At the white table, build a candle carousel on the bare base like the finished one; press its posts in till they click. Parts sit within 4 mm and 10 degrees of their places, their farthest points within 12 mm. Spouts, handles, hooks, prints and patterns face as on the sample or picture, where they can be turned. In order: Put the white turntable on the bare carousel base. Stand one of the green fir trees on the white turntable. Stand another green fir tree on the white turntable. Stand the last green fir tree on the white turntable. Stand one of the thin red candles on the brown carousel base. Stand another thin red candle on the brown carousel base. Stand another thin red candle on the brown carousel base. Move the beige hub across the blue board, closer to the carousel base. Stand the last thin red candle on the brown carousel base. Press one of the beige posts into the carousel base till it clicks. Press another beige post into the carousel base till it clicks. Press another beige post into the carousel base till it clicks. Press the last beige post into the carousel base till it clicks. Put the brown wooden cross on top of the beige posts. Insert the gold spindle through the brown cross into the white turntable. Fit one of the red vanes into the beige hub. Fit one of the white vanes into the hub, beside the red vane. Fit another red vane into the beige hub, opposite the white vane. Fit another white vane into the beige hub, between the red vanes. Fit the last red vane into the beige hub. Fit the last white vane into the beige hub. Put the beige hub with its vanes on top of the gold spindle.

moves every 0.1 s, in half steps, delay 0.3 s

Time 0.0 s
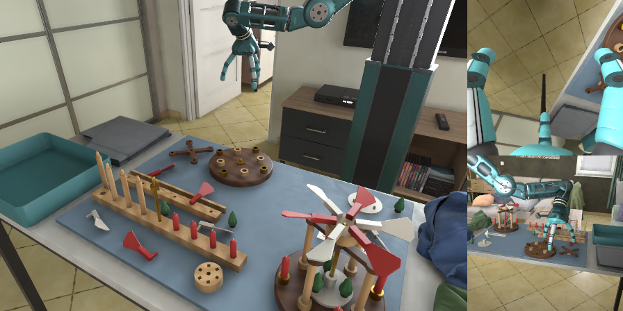C531 R513587530500600500437500422148t500416653i573542653m427542653e568526509

hold
R505508486502494499500t500506500i495497500m505497500
R512518468503484497500t500512500i490494500m510494500
R523532442505470496500t500511500i490494500m510494500
R533542416505458496500t500509500i491495500m509495500
R545548400505452496500t500506500i491495500m509495500
R552544395505450495500t500505500i491495500m509495500
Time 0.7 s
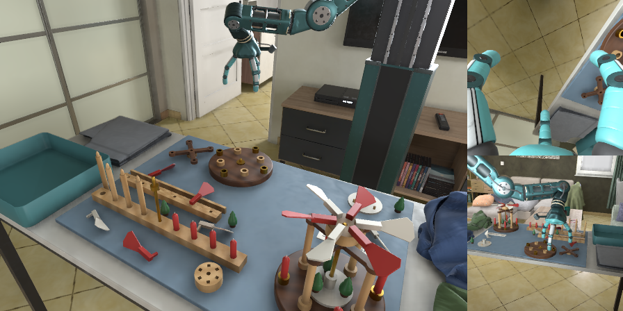C531 R516590524501600502447503415131t500426653i564537653m436537653e572530505

R558538395500450494500t500505500i491495500m509495500
R563534396498452494500t500507500i491495500m509495500
R565530397496454493500t500508500i491495500m510495500
R567526397496452493500t500508500i490494500m510494500
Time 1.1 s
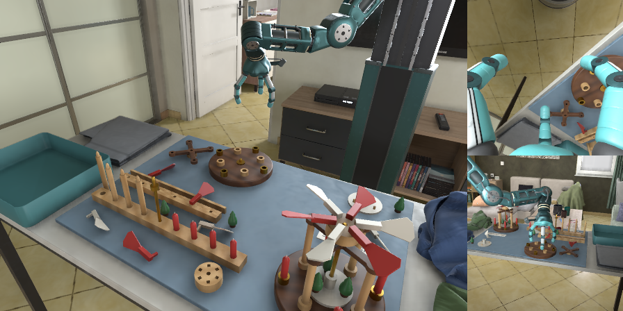C531 R526599502504600506480507402110t500434653i553531653m447531653e586541494

R569524396494450493500t500508500i490494500m510494500
R571524397495446495500t500508500i490494500m510494500
R570522398495442495500t500508500i490494500m510494500
R571522397495440495500t500508500i489494500m511494500
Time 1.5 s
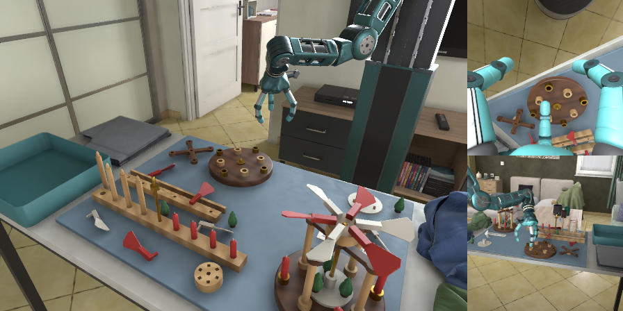C531 R541605480506600506516505401086t500443653i542524653m458524653e600547488

R574520399493438496500t500511500i489494500m511494500
R574520401493436498500t500512500i495497500m505497500
R574520401491436498500t500513500i495497500m505497500
R575518403491436498500t500513500
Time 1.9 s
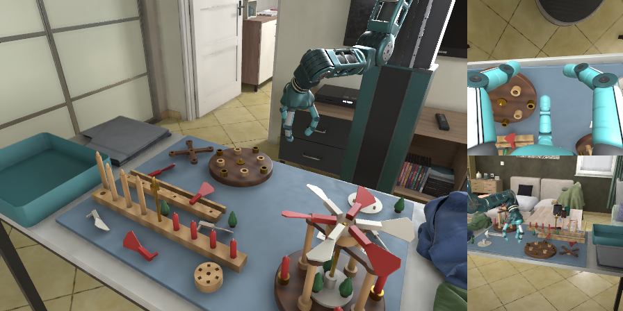C531 R556610459507600505557501418060t500454653i530517653m470517653e611550485

R575518405491436498500t500505498i492495497m508495497
R575518405489436499500t500514495i479488491m520488491
R576520407489436499500t500504499i496498499m504498499
R577520409492434500500t500511497i491495496m509495496
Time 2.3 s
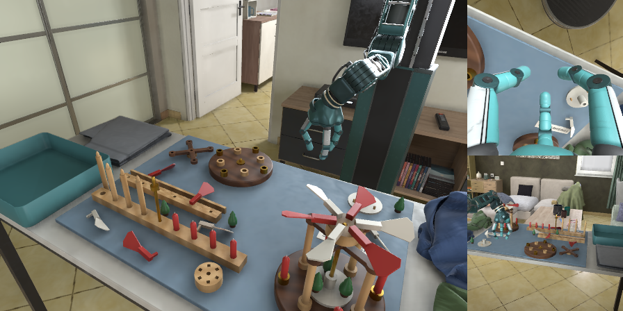C531 R573614438505600504588497453042t500469653i524514652m476514652e619552484

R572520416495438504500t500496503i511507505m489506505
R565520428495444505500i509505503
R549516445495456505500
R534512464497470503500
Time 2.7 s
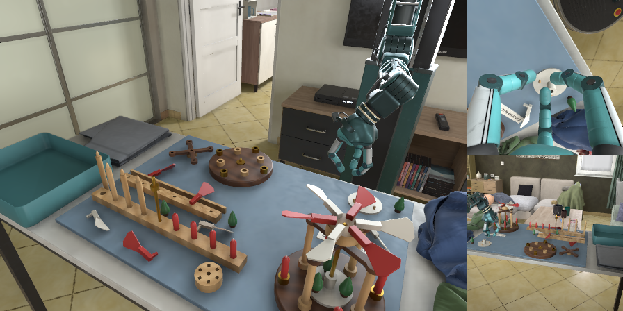C531 R589618419503600501600497499021t500478650i515508649m485508649e624551481

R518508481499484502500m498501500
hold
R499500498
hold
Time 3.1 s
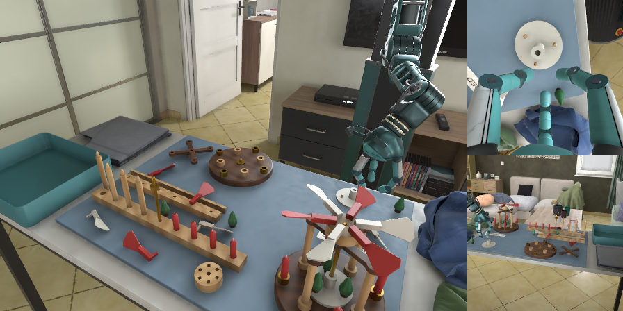C531 R597621411500600500597500523039t500472653i524514652m476514653e626551478

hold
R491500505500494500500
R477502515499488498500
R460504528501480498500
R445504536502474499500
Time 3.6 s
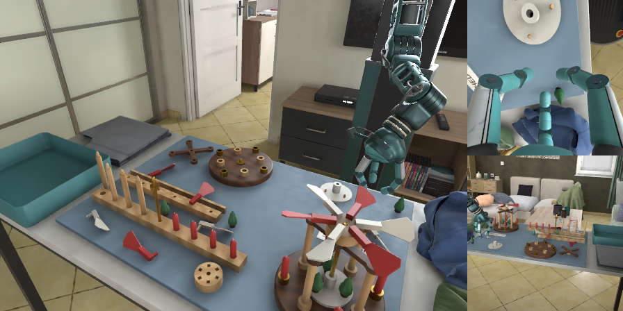C531 R597621410500600500597500524040t500472653i524514652m475514653e626551479

R440506539500472500500
R443510541501472502500
R453512532499476502500
R465514522498482501500
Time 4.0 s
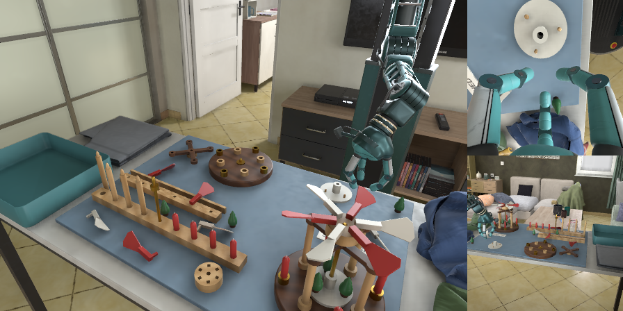C531 R588622416501600501592499539040t500472653i524514652m475514653e624552485

R478510512498490501500
hold
hold
hold
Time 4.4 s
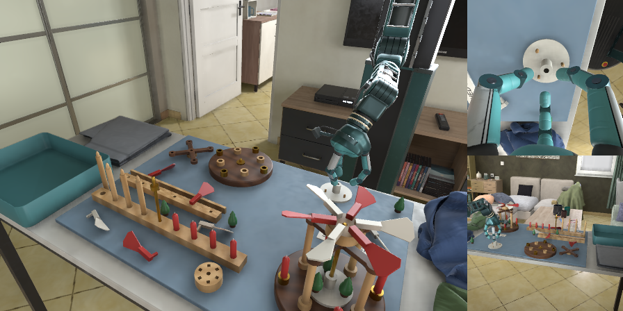C531 R578624422501600500585500552040t500472653i524514652m475514653e623553488

hold
R501504502t500501500m501500500
R501516502t500506500i496498501m505497500
R501528504
R501528502t500506500i496498500m505497500
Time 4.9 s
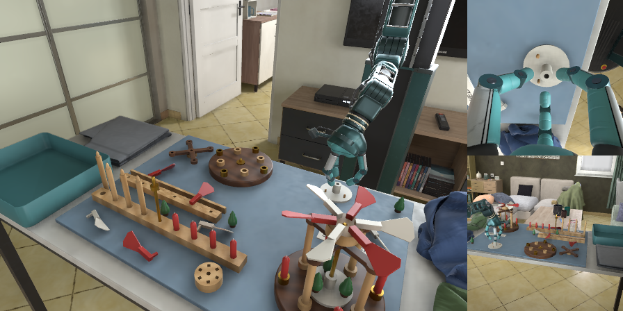C531 R578625422500600500585500553040t500472653i524514652m475514653e624553489

R501524502t500506500i495497500m505497500
Rt500506500i495497500m505497500
R500504500t500506500i495497500m505497500
Rt500506500i495497500m505497500
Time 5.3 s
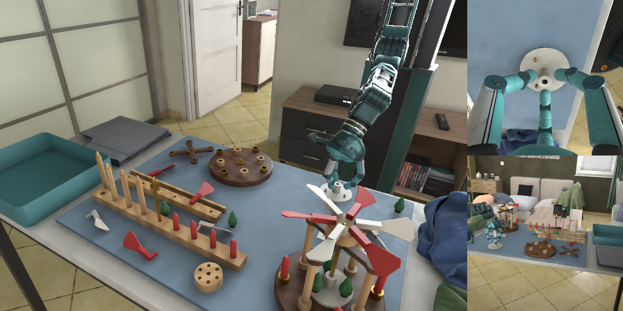C531 R578630423500600500585500553029t500478653i520512653m480511653e623553488

Rt500501500i494497500m501499500
Rt500505498i494496497m506497497
Rt500511493i486492491m514492491
Rt500514493i484491490m517490490
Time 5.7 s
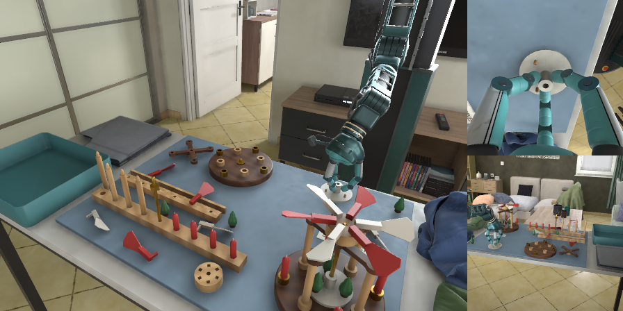C531 R578631423500600500585500553018t500484654i516509654m484509654e623553488

hold
Rt500512494
hold
R500496500
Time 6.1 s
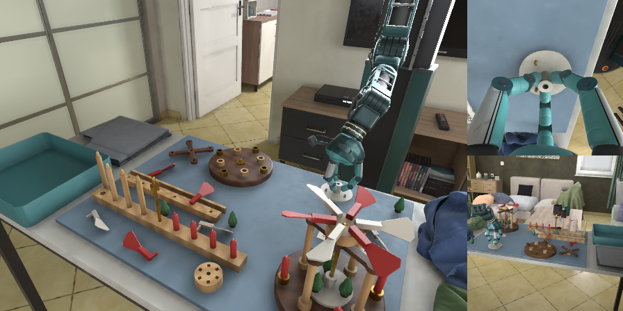C531 R578631423500600500585500553016t500485652i514508652m485509652e623553488

R494484502502504499500
R483470507502510499500t500513494i484491491m517490490
R457466518502524499500i484491490
R431468529504538499500t500513493i483491490m518489489
R409468537504548499500t500514493
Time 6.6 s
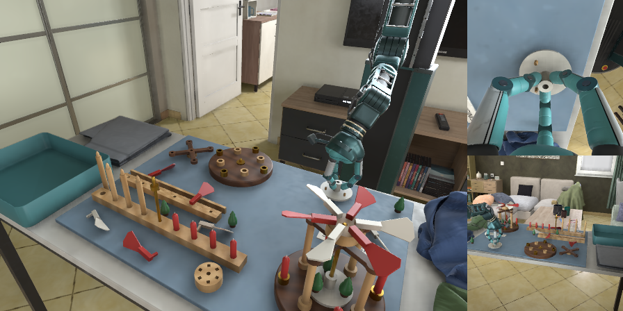C531 R577628423500600501587500550016t500485652i514508652m485509652e623553488

R396470543502554499500t500515492i481490488m520488487
R390470547502558499500t500516491i480489487m521487486
R391468549502558499500i480489487m522487486
R393466550502554501500i480489487m522487486
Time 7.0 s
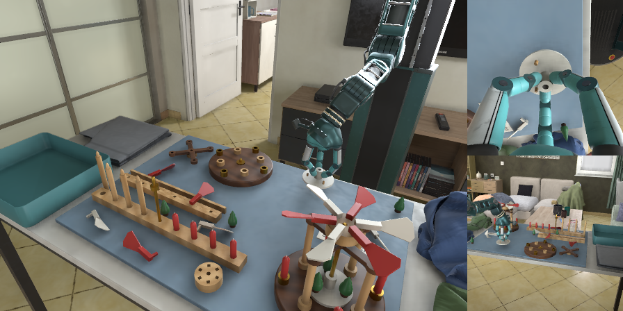C531 R559621431502600502598498519015t500486652i514508652m485509652e616551484

R396466551502552501500m521487486
R396466551502550501500
R396466551501548502500
R402466550501544504500
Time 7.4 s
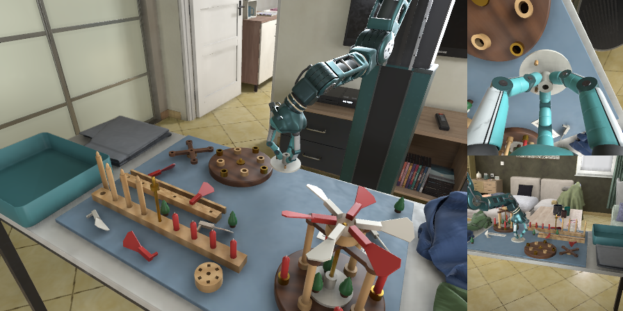C531 R536614441503600502598498479015t500486652i514508652m485508652e602546478

R411466547499538504500
R433472537499528504500
R454480527499518504500
R477490513
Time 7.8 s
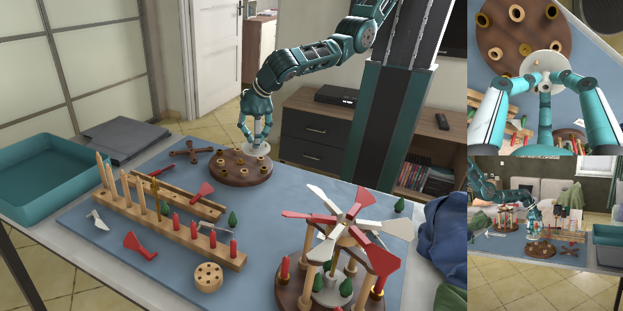C531 R515607452502600501586499449015t500486652i514508652m485508652e585536475

R493496504501502502500
hold
hold
Ri480490487m521487486
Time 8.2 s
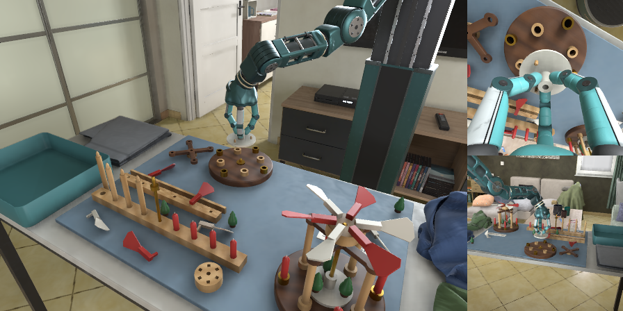C531 R509605455500600500581500442015t500486652i514508652m485508652e580532475

R500510500i480490487m521487486e499508498
R500526500i480490488m521486486e499526498
R502542499i480490488m521486486e498538499
R500550500i480490488m521486486e498538499
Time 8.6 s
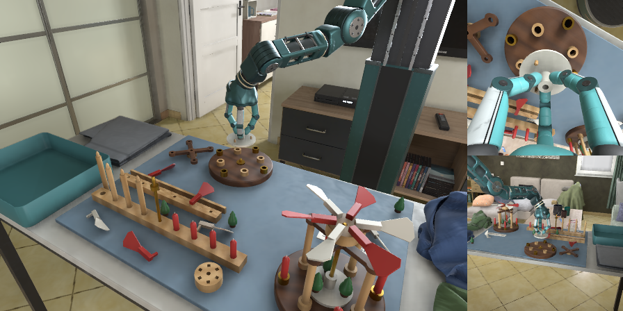C531 R509606455500600500581500442015t500486652i514508652m485509652e580532475

R499546498i480490488m521486486e495536497
R500540500i480490488m521486486e498538499
R500534500t499516492i480490488m521486486e500540500
R501522502t499516492i480490488m521486486e503540503
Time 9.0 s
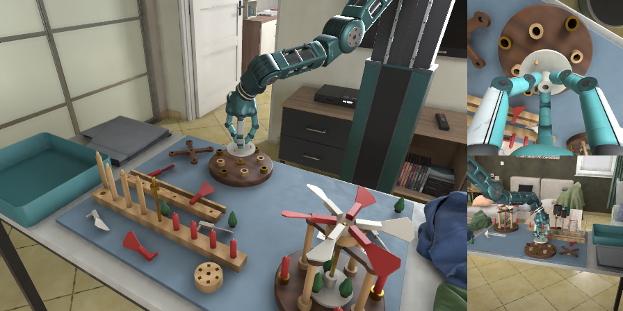C531 R509615455500600500581500442015t500486652i514508652m485508652e579540475

Rt499516492i480490488m521486486e502524501
Rt499516492i480490488m521486486
Ri480490488m521486486
R502500499i480490488m521486486
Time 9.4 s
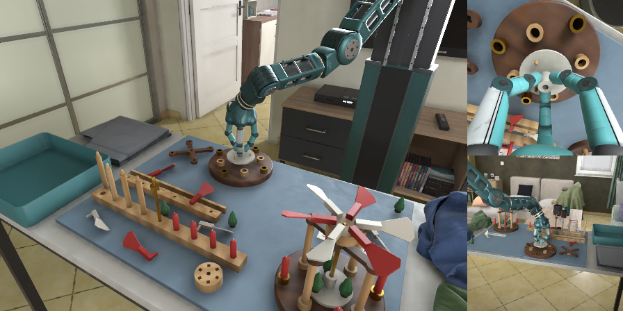C531 R509620455500600500581500442015t500486652i514508652m485508652e580547475

Ri480491488m521486486
R500504500498498501500i480491488m521486486
R501508504497494503500i480491488m521486486
R504510505495492505500t499516491i480491488m521486485
R503508503t499516491i480491488m521486485
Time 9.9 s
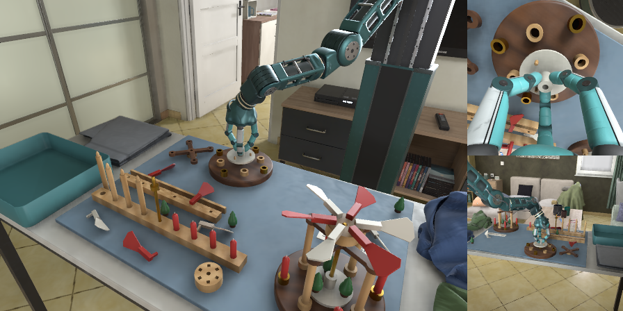C531 R509620455500600500581500442015t500486652i514508652m485508652e580547476

R500506500t499516491i480491488m521486486
R499508498t499516492i480491488m521486486
R500508500t499516492i480491488m521486486
R500504500t499516492i479491488m521486486
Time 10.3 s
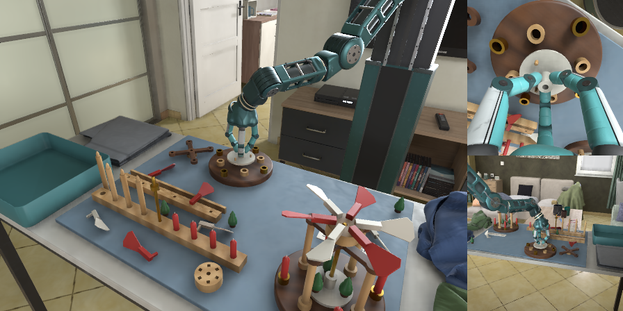C531 R509622456497600498584501445015t500486652i514508652m485508652e583550477

Rt499516491i480491488m521486486
Rt499516491i480491488m521486486
Rt499516491i480491488m521486486
R500502500t499516492i479491488m521486486
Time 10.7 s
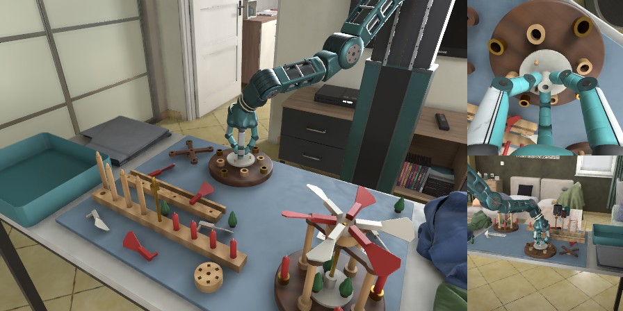C531 R509623456497600498583501445015t500486652i514508652m485508652e582550477

R499506498502500499500t499516492i479491488m521486486
R499510498t499516492i479491488m521485486
R500512500t499516491i479491488m521485486
R500510500t499516491i479491488m521485486
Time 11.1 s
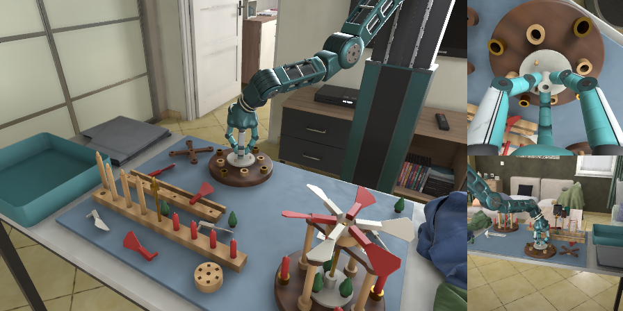C531 R509623456497600498584501445015t500486652i514508652m485508652e582549477

R500504500t499516491i479491488m521485486
Rt499516492i479491489m521485486
Rt499516492i480492489m521485486
Rt499516492i479492488m521485486
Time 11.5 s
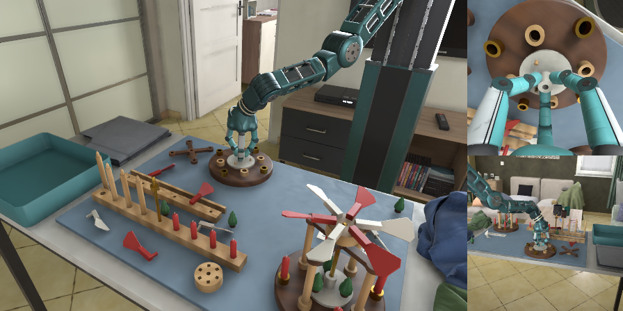C531 R509625456497600498584501445015t500486652i514508652m485508652e581548476

Rt499516492i479491488m521485486
Rt499511494i485494492m515489491
R502500499t500503499i495498498m505497498
R502498499t500499500i501500500m499500500
Rt500499500i501501500
R500500500t500499500i502501500m499501500
Rt500498500i502501500m498501500
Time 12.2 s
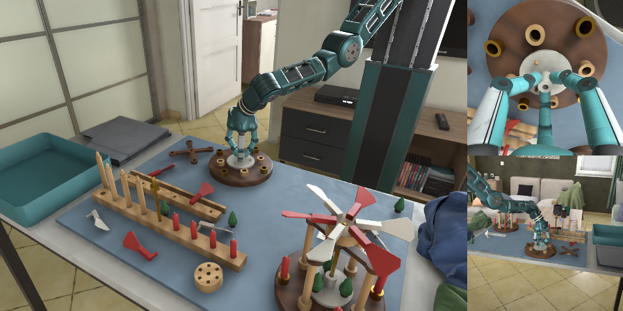C531 R509625456497600498583501445017t500485652i514508652m485509652e581549477

R500494500t500493500i505503500m495503500
R500478500t500487499i509505500m490506500
R503462497t500490500m493504500
R517454487504494501500
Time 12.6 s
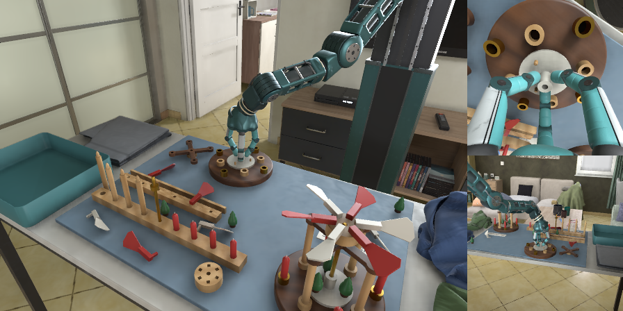C531 R509625456498600498584501445022t500482653i517510652m483510653e582549477

R540458472508488500500
R571466456510480499500
R598478442508472498500
R612492438503464495500
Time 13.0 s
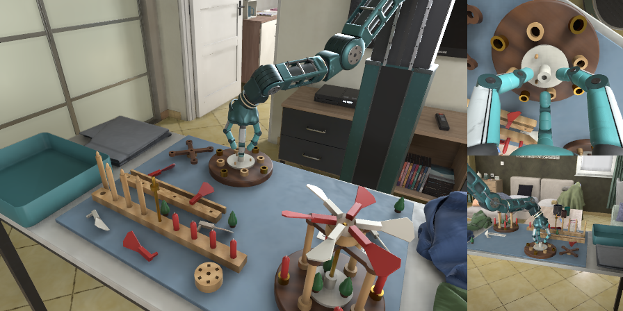C531 R512617454497600500585503447041t500471653i524514652m475514653e587552477

R616502439498460492500
R617508441496456493500
R617508441498452494500
R619506441498450494500
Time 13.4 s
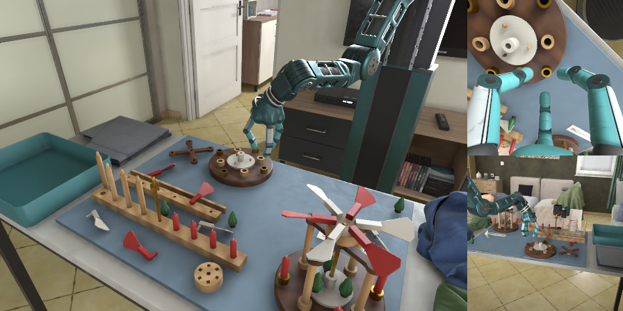C531 R532613442498600504594503467041t500471653i525514652m475514653e602561477

R619504441498448494500
R619506443498444494500
R620506444499442496500
R618504445496442495500
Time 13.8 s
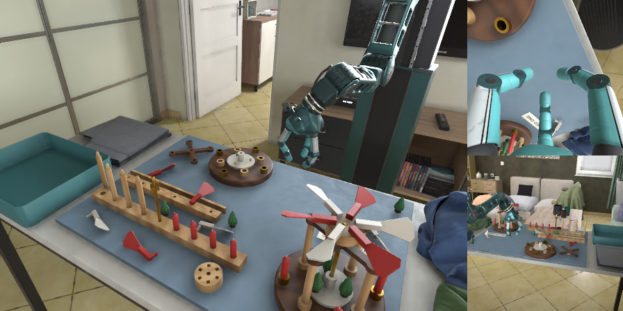C531 R558615430501600502600499502041t500471653i525514652m475514653e616566482

R618504445496442495500
R618504445495442495500
R618508445495442495500
R610514447495444495500
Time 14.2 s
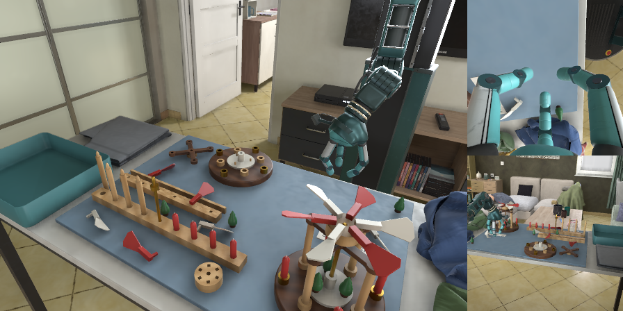C531 R583616418502600502590497543041t500471653i525514652m475514653e624568485

R597518453496448499500
R569520464497460503500
R540518479497472505500
R518510489
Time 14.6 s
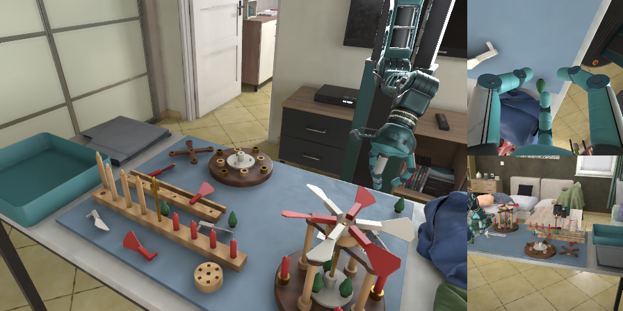C531 R607618407503600501565497576042t500471653i525514652m475514653e628568485

hold
R498500501500500500500
R498500501
R500504500t500504500i497498500m503498500
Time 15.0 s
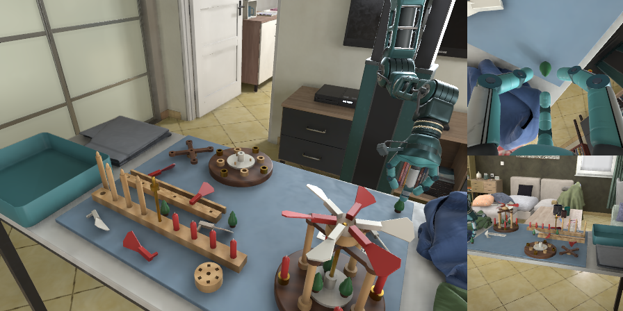C531 R615621403500600500551500586042t500471653i525514652m475514653e630568484

R500520500t500505500i496498500m505497500
R499540502t500506500i496498500
R499550502t500505500i496497500m505497500
R499552502t500505500i496498500m505497500
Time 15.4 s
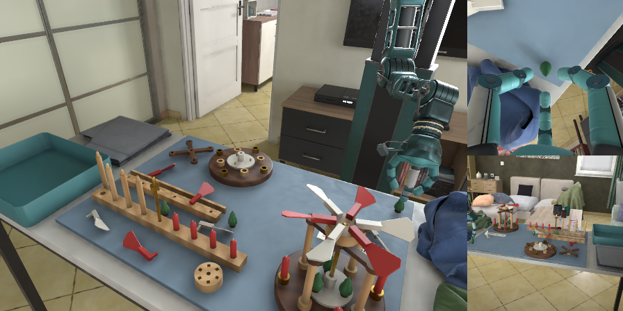C531 R615621403500600500551500586038t500473653i524514652m476514653e630568484

R498540501t500505500i496497500m505497500
R498526501t500505500i496497500m505497500
R500512500t500505500i496497500m505497500
Rt500501499i499499499m502499499
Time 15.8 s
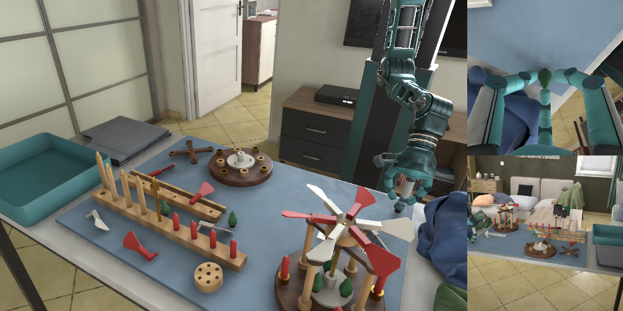C531 R615632404500600500551500586026t500479653i519511653m482510653e629568484

Rt500505497i493496496m508496496
Rt500510495i486492493m514492492
Rt500513494i483490491m517490490
Ri484491491
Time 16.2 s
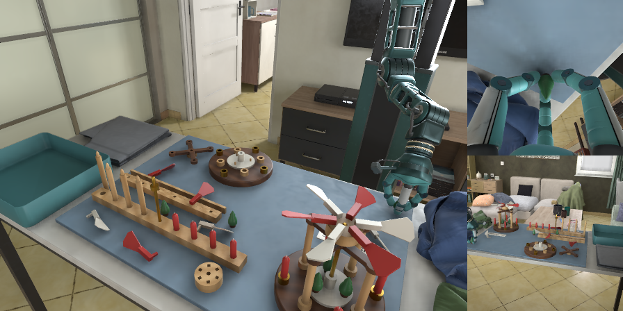C531 R615634404500600500551500586021t500482653i517510653m484509653e629568484

R500500500
hold
R498496501
R491484505500504500500
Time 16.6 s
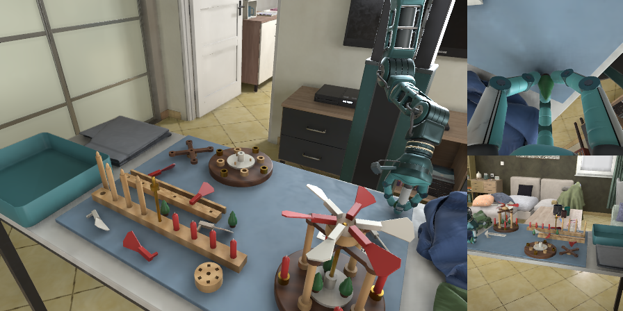C531 R615634404500600500551500586018t500483652i516509652m486508652e629568484

R474472511502514499500
R444474524504532499500
R417480537506548498500
R399484546506560500500
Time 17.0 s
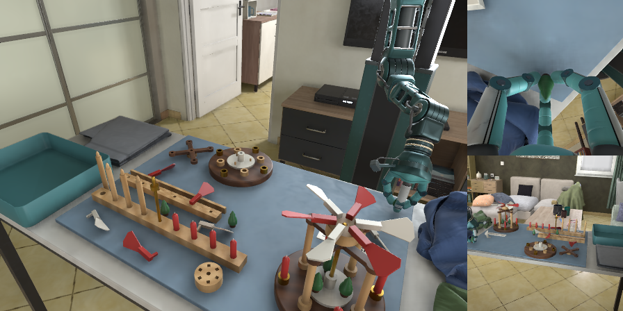C531 R612631405500600500554500584018t500483652i516509652m486508652e629568485

R391484549506566500500
R388486552504568501500
R390488553504568501500
R392488552505568503500
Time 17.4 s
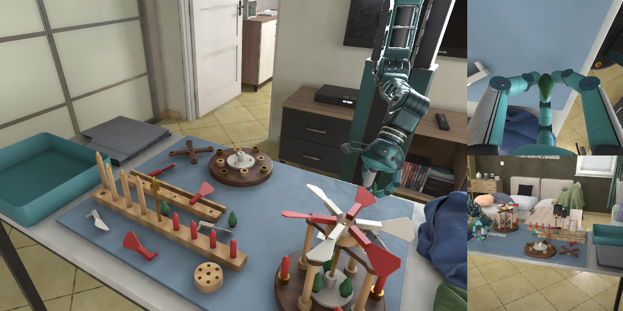C531 R592627414502600504583496555018t500483652i516509652m486508652e625568484

R392488552505568503500
R391488557505568503500
R392486559503568503500
R390486559503568503500
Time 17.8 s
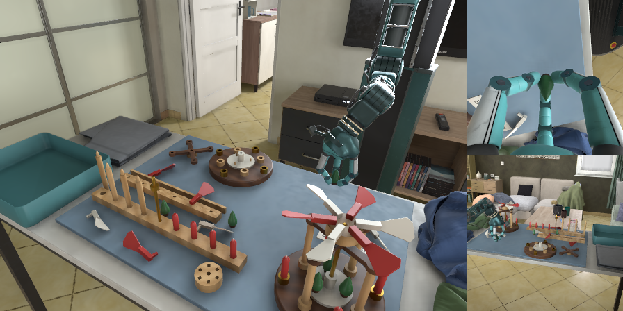C531 R569625425504600504600495508018t500483652i516509652m486508652e618566481

R388486562505568503500
R387486564504566505500
R389490566502560506500
R395496562500552506500
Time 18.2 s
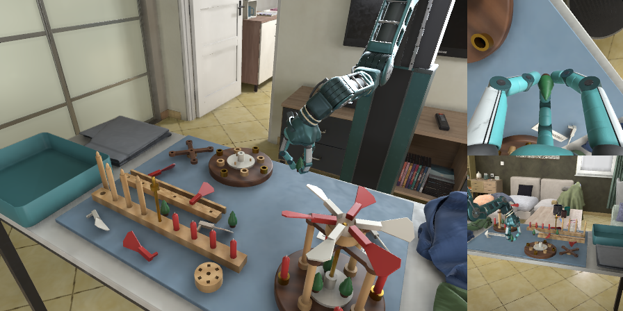C531 R546622437505600504591497459018t500483652i516509652m486508652e605561475

R404500557498542507500
R425504543496530507500
R450504528496518507500
R477502513
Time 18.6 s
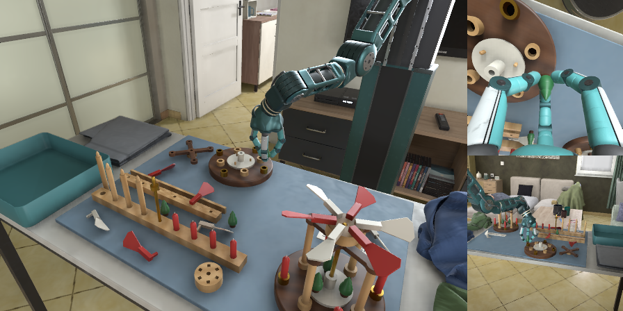C531 R523621450503600502569500427018t500483652i516509652m486508652e588552473

hold
hold
R502500499
R500502500
